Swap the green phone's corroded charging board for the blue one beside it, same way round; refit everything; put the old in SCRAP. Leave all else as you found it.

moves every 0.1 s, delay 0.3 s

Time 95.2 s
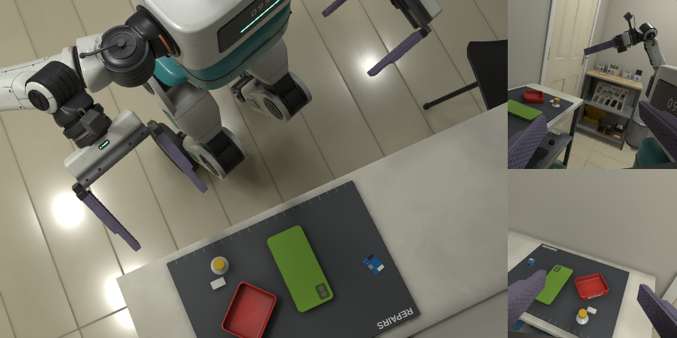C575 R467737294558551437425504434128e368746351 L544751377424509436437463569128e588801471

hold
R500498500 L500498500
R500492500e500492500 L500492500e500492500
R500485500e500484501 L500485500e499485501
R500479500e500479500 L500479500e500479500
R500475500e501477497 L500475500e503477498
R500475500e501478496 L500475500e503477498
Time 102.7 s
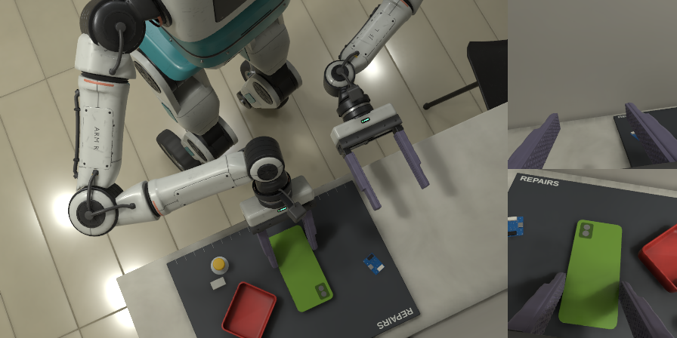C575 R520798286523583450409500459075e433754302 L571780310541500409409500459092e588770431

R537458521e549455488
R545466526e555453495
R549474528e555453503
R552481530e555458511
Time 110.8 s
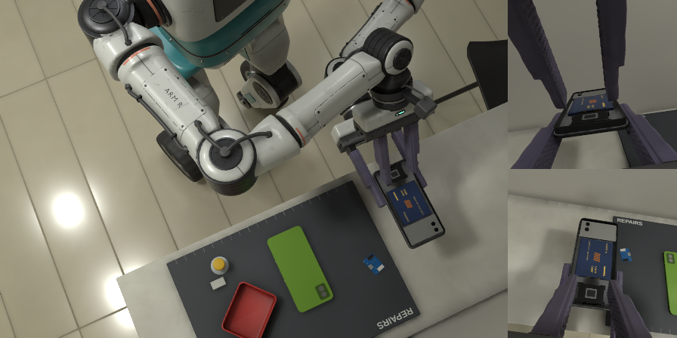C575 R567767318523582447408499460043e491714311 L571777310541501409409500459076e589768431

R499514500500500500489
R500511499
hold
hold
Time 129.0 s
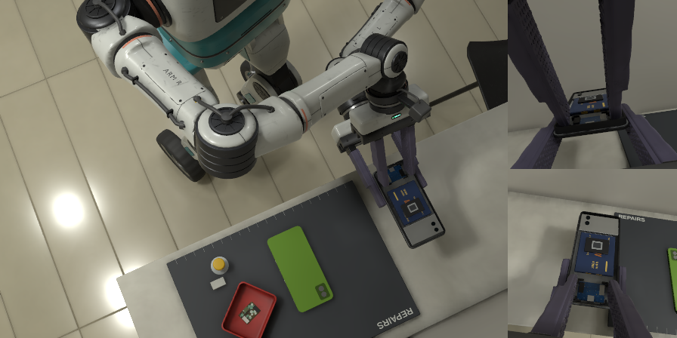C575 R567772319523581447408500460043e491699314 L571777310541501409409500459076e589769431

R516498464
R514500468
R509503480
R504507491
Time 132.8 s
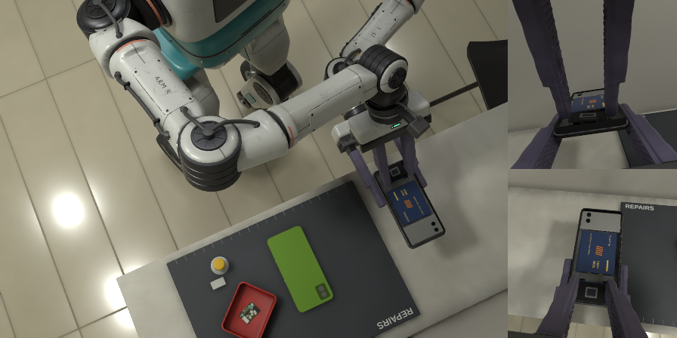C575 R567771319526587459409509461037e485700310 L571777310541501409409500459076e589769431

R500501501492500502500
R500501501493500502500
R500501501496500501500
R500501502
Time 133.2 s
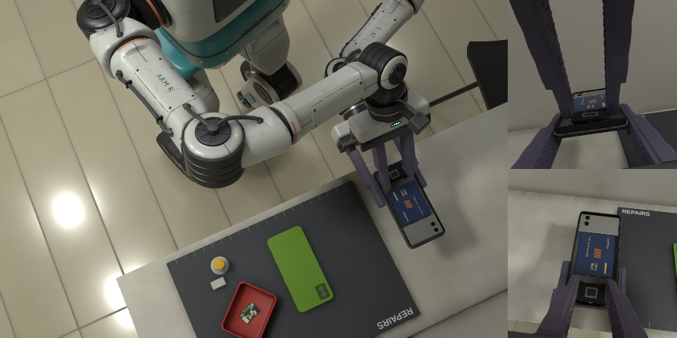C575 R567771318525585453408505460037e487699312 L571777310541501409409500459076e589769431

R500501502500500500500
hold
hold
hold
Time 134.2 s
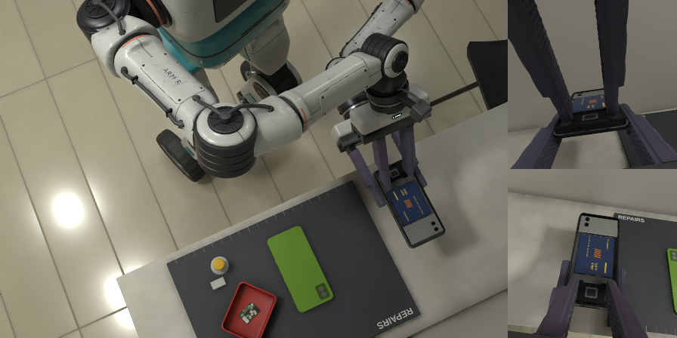C575 R567771318523581447408500460039e490698315 L571777310541501409409500459076e589769431

R500496499
R500489499
R493483495
R482480487
R468486477501499501500
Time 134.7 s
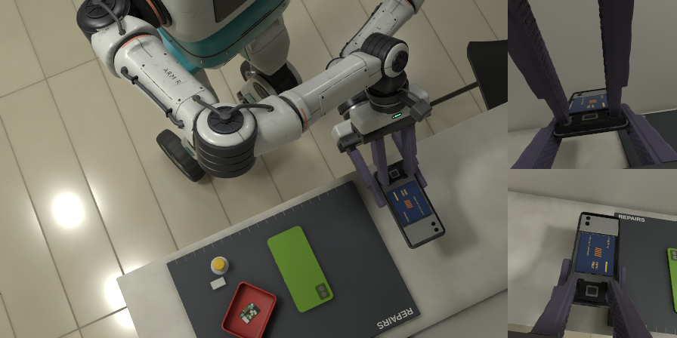C575 R567771319523582447408500460043e490698315 L571777310541501409409500459076e589769431

R457500469
R452514465501500500540e450503473
R451522465501501501540
R453527466501500501540
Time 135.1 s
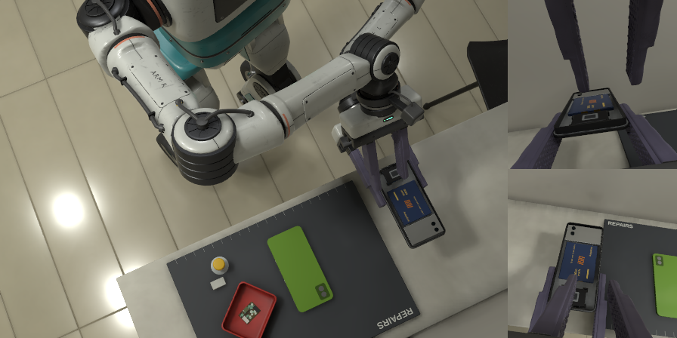C575 R559764313523582448409500459043e481694309 L571777310541501409409500459076e589769431

R454531467500500501540
R458534470500500501540
R463535474501500501540e462518493
R472532480501500501526e471514496
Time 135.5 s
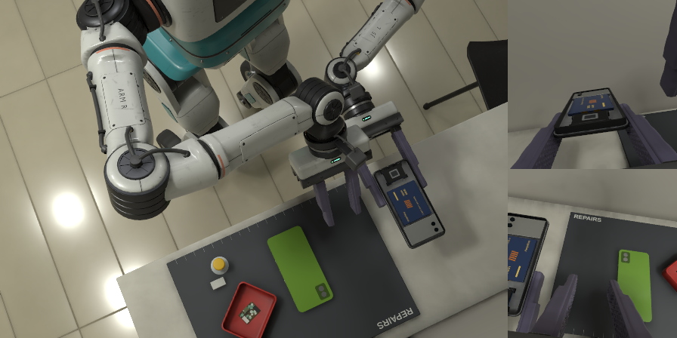C575 R538772298523583449409500459043e458698299 L571777310541501409409500459076e589768431

R483526488500501500500
R492517495
hold
hold
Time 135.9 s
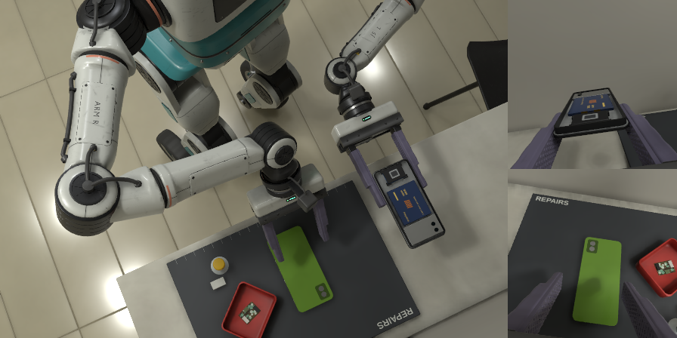C575 R522787287523583450409500459083e440706295 L571777310541501409409500459076e589768431

R500500500
hold
R500500500
hold
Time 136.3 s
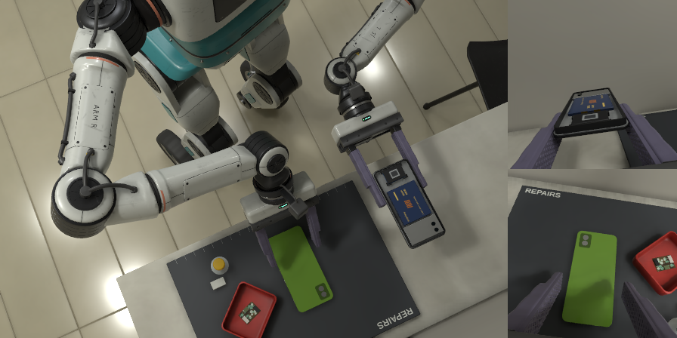C575 R520791286522583449409500460083e439709295 L571777310541501409409500459076e589769431

hold
R500507500
R500515500
R500518500
R500516500
R500512500
R500508500
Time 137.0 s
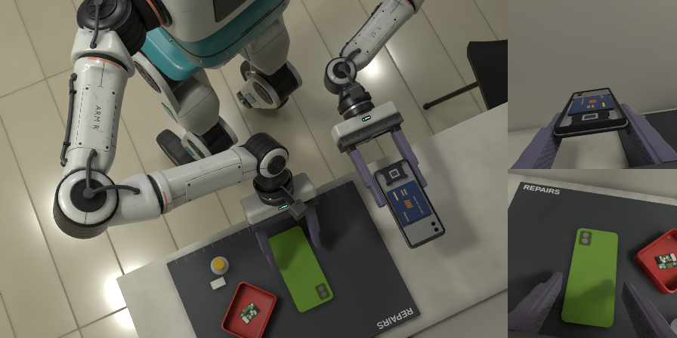C575 R520795286522583449409500460083e440711294 L571777310541501409409500459076e589769431

R500504500
hold
R500500500
R500500500500500500477
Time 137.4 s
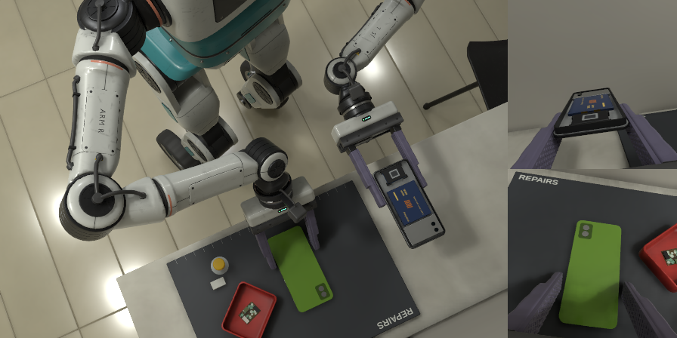C575 R520800286522583449408500460083e441714294 L571777310541501409409500459076e589769431

hold
hold
hold
hold
hold
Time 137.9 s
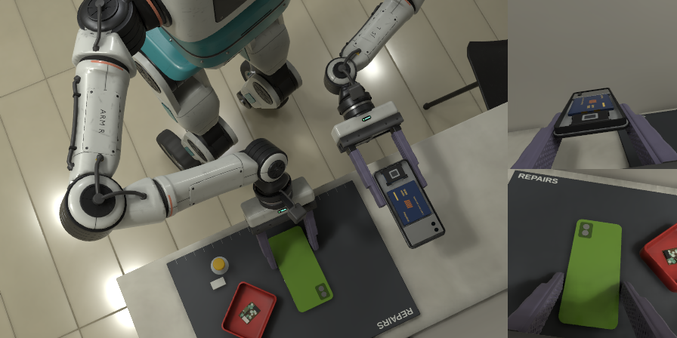C575 R520801286522583449408500460075e441714294 L571777310541501409409500459076e589769431

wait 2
R500492500e500493501
R502481501e497487501
R507468505e501483502
R514458509500500500500e507479503
R527454516500500499500e520476505
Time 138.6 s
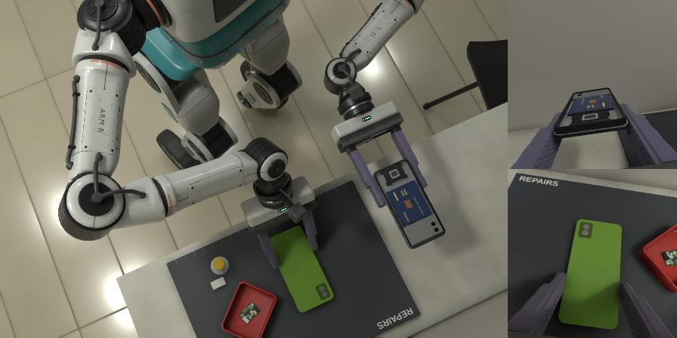C575 R520798286523583449409500460075e441713294 L571777310541501409409500459076e589769431

R538455522e533476507
R546462527500500498500e545480511
R550470530e549484514
R553478531501500497500e551489518
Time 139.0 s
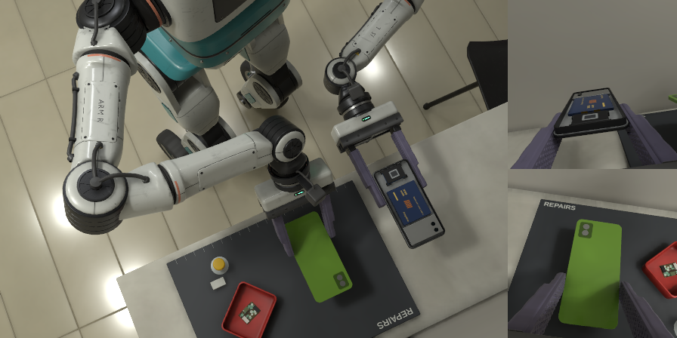C575 R527782290523583450409501459075e445704296 L571777310541501409409500459076e589769431

R555483531501500497500e550493521
R550490529501499497500e546498522
R542497525
R529502517500500498500
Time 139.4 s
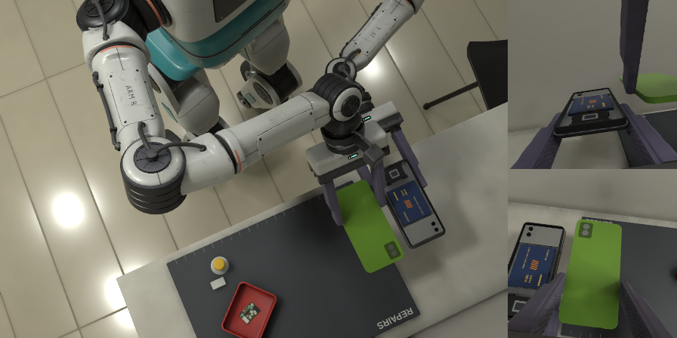C575 R551768304525583450408504460075e466697302 L571777310541501409409500459076e589769431

R517505510500500498500
R507504504
hold
hold
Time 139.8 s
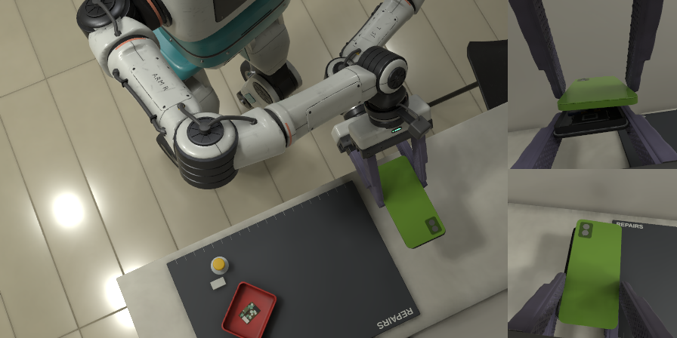C575 R568767313527583451409506460075e484697310 L571777310541501409409500459076e589769431

hold
R500504500
R500507500
R500507500
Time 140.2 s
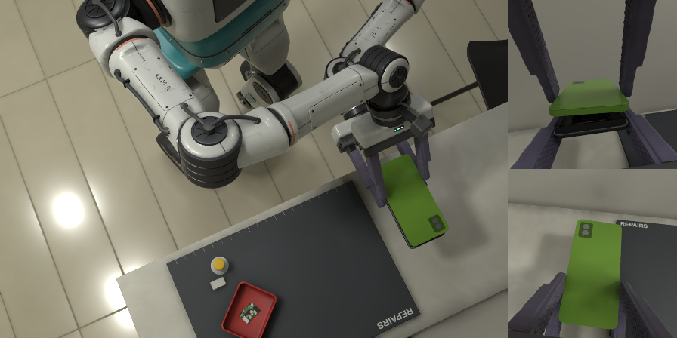C575 R569767314528583451409507460075e485698311 L571777310541501409409500459076e589769431

R500505500
R501502500
R502500499
R503500499
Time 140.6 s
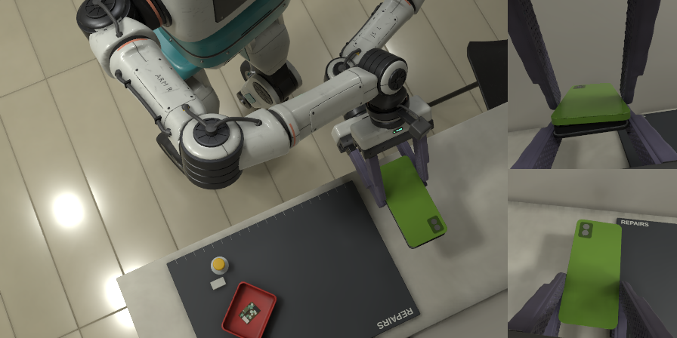C575 R569770313528583451409507460075e486699311 L571777310541501409409500459076e589769431

R503500499
R502501500499500502500
R501502500499500504500
R500503500499500504500
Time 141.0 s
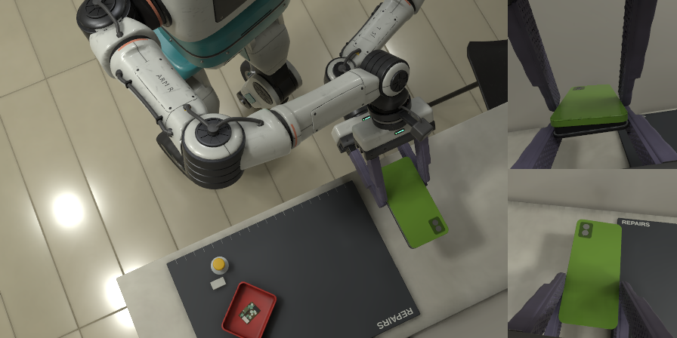C575 R570770313528583451409507460075e486699311 L571777310541501409409500459076e589769431

R499503501499500503500
hold
R499501501
hold
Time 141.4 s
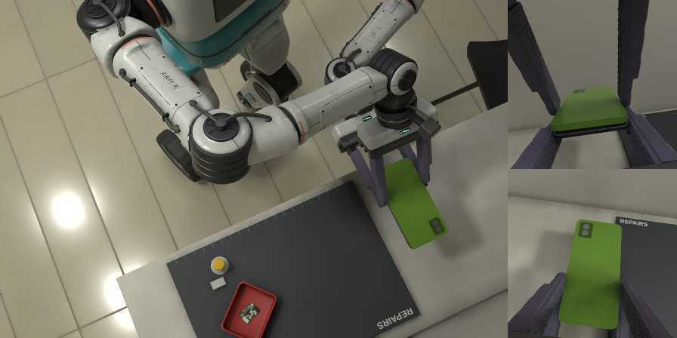C575 R570771313523583450408501460075e489700313 L571777310541501409409500459076e589769431

R500501500
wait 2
R500500500500500501510
R500500500500500501509
R500501500500500500500
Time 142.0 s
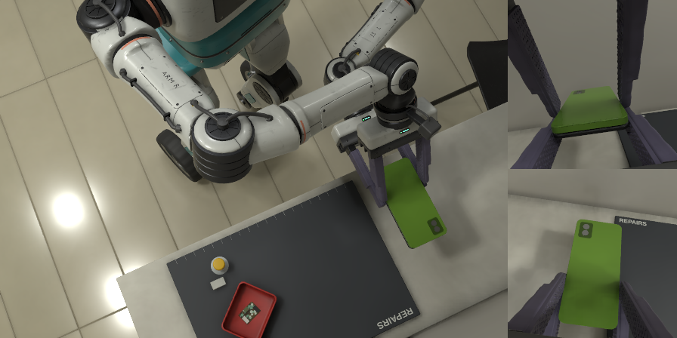C575 R570772313522583450408500460075e489700313 L571777310541501409409500459076e589769431

hold
R500500500
hold
R501498497
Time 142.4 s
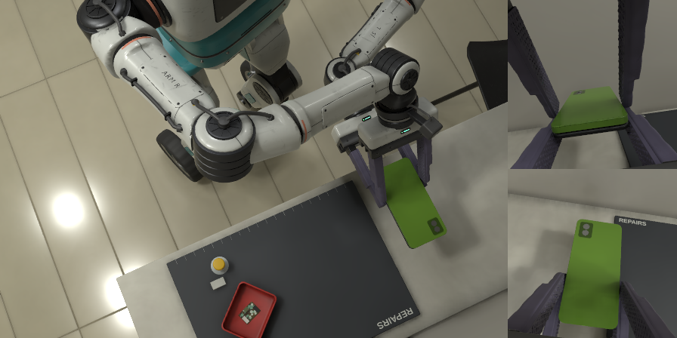C575 R570772313522584450408500460084e490700313 L571777310541501409409500459076e589769431

R504495491
R508494484
R510497478
R509502479
R505506487
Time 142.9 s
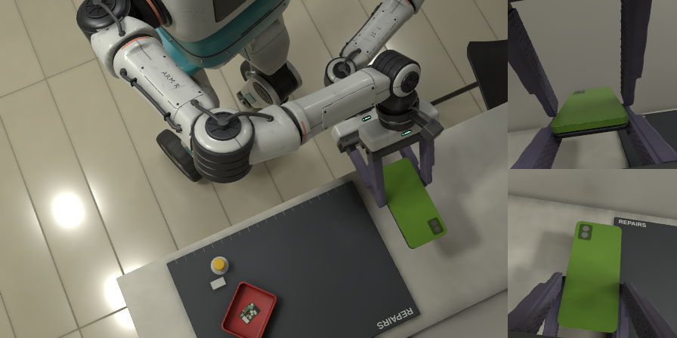C575 R570771311522584450408500460084e489700313 L571777310541501409409500459076e589769431

R502506495
R500503499
R500501500
hold
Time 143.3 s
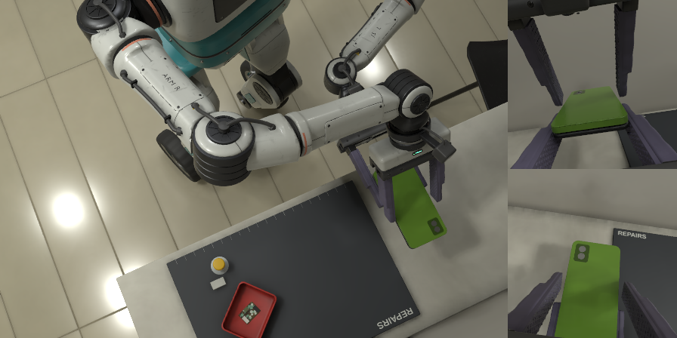C575 R574772304522584450408500460084e489702312 L571777310541501409409500459076e589769431

R500500500500500500476
hold
hold
hold
hold
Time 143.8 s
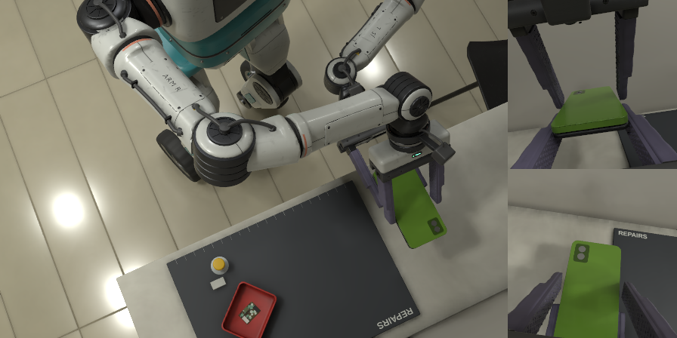C575 R574772303522584450408500460084e489702312 L571777310541501409409500459076e589769431

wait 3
L500500500499500500518
hold
L500500501500500500500
hold
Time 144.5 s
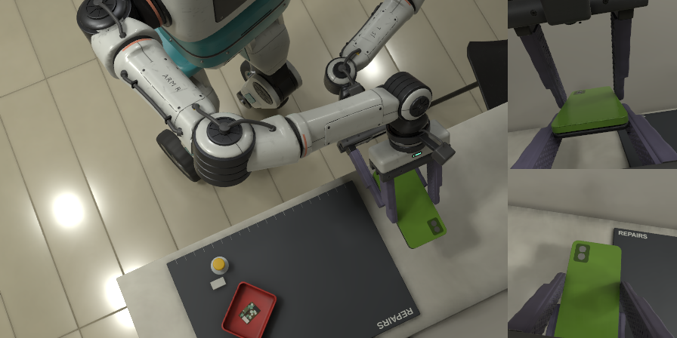C575 R574772303522584450408500460075e489702312 L571777310541501409409500459076e589769431

L500500500
hold
R500495500 L501500504
R500487500 L502500512
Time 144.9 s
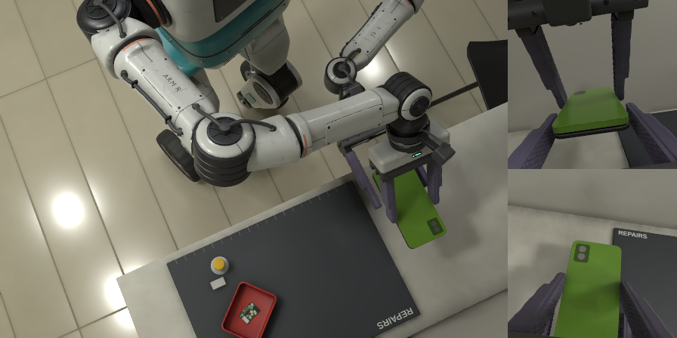C575 R574773303522584450408500460075e489702312 L571777310541501409409500459094e589769431

R491484495 L504500522
R475486486 L506500531
R459494476e459489477 L507500535
R448502470 L508500536
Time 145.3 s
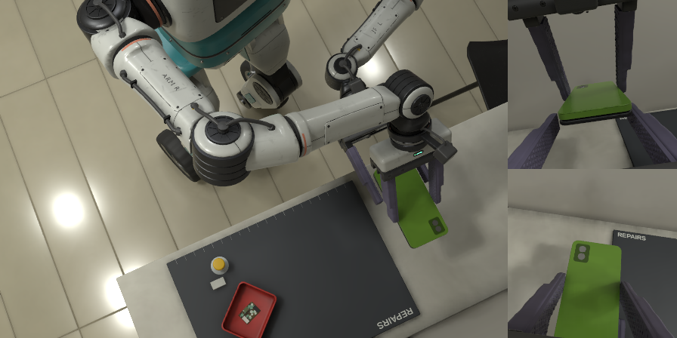C575 R574769303522584450408500460075e489701312 L572777314541501409409500459094e590768433

R444510468 L507499532
R444517468 L505499525e506492522
R446525469500500501500 L503500515
R451533472 L502500506
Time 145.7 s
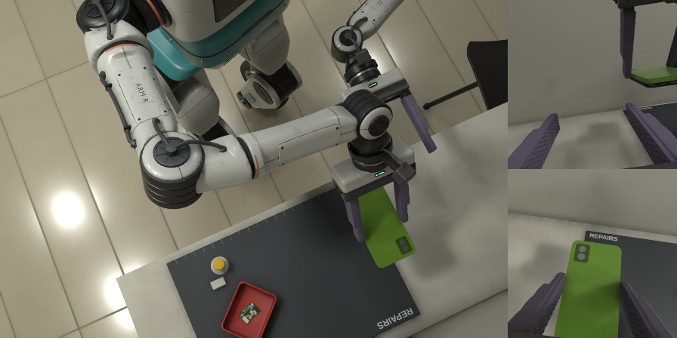C575 R554768292523583450409500460075e472698304 L575777329540501409409500460094e594767447

R459541477
R470546483e477521495
R481542489499500500500e488517497
R491531495e497513498
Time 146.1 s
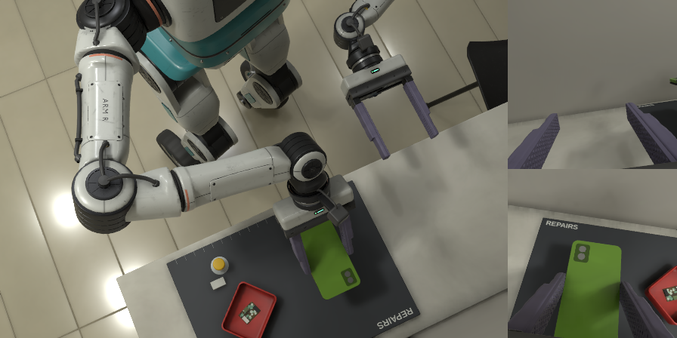C575 R532780280523583450409500459075e448704296 L576777335540501408408500460094e596764454

R497520499
R499513500
R500507500
hold
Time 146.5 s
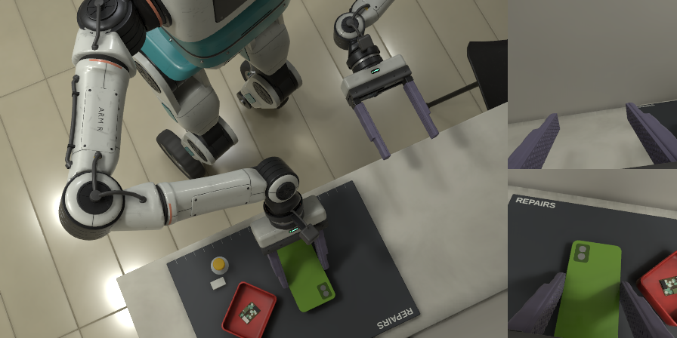C575 R524797276523583449409500459075e441712294 L576776334541501409409500459094e596764454

hold
hold
hold
R500500500500500500510
R500500500500500500509
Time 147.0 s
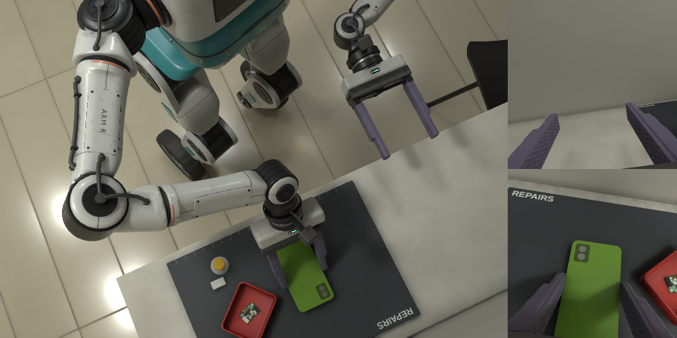C575 R524800276523583449409500459075e442714294 L576777335541501409409500459094e596764454

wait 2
R500498501
R499490503
R498483505
R498488504
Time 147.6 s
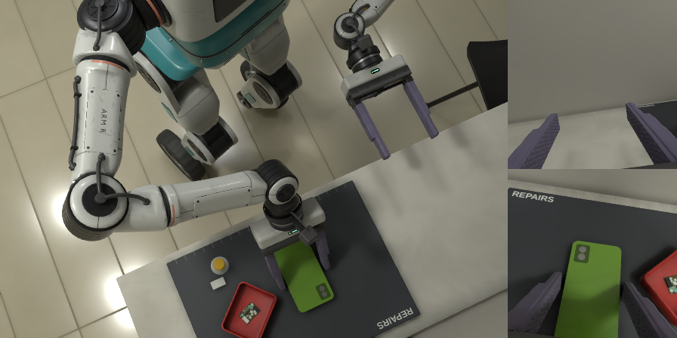C575 R524800276523583449409500459085e442714294 L576777335541501409409500459094e596764454

hold
hold
R500500500500500500460
R500500500500500500460
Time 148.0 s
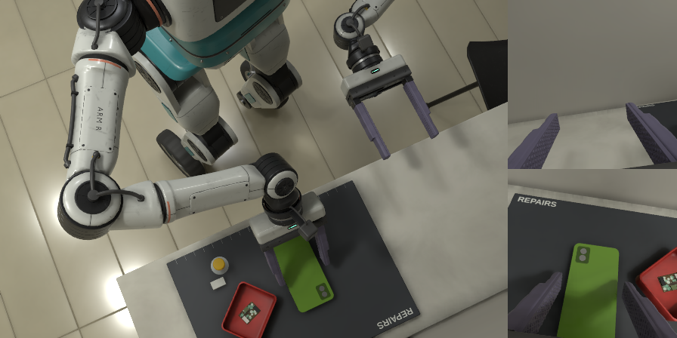C575 R524795277523583449409500459084e441712294 L576777335541501409409500459094e596764454

R500500500500500500460
R500500500500500500460
R500500500500500500479
hold
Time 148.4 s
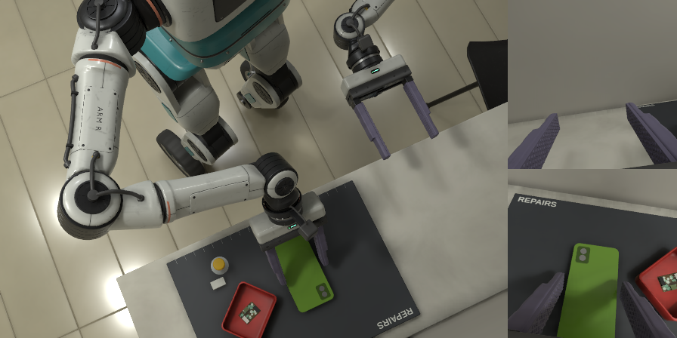C575 R524795277523583449409500459068e441712294 L576777335541501409409500459094e596764454

hold
hold
R500501500
R500505500
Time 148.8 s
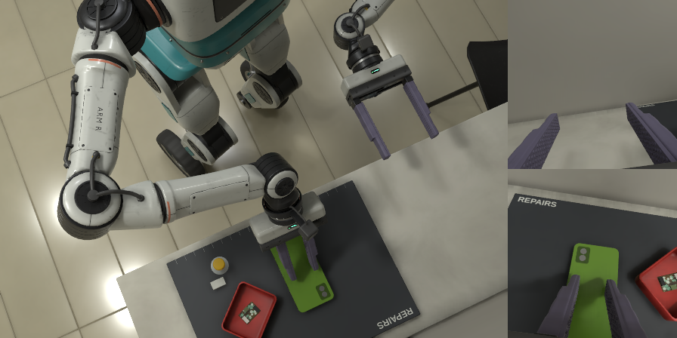C575 R524795277523583449409500459036e441712294 L576777335541501409409500459094e596764454

R500510500
R500512500
R500513500
R499514501
R499517501e505503500
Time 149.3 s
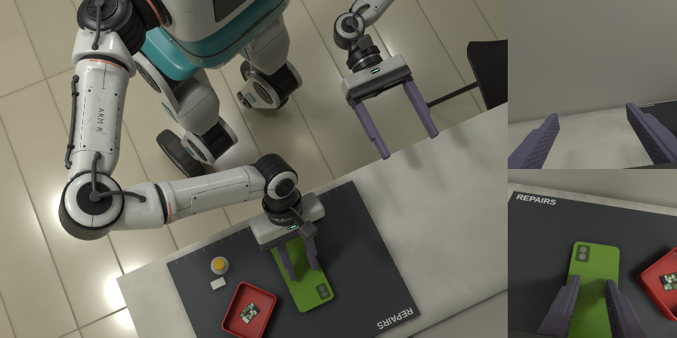C575 R524797277523583449409500459036e441713294 L576777335541501409409500459094e596764454

hold
hold
hold
R499502500
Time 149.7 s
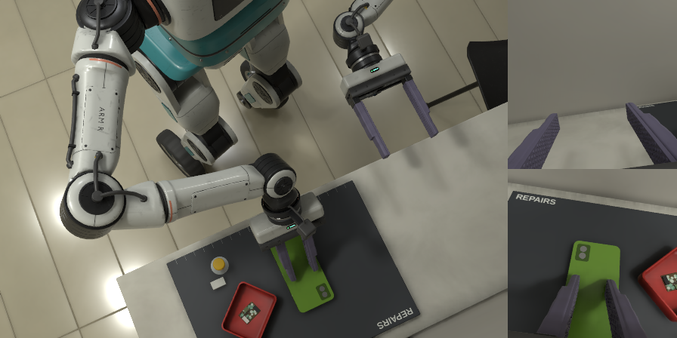C575 R524798277523582447409500459036e442713294 L576776335541500409409500459094e596764454

R498486503
R493466515
R488453528501500500540e487477504
R483457536500500500540e489477505
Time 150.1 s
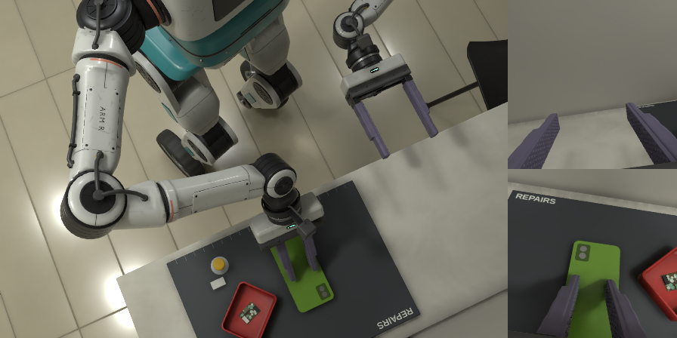C575 R524798277523582448409500459036e442713294 L576777335541501409409500459094e596765454

R482467538500500500540
R485478531500500501540
R489486521500501501540
R495493511501501501527
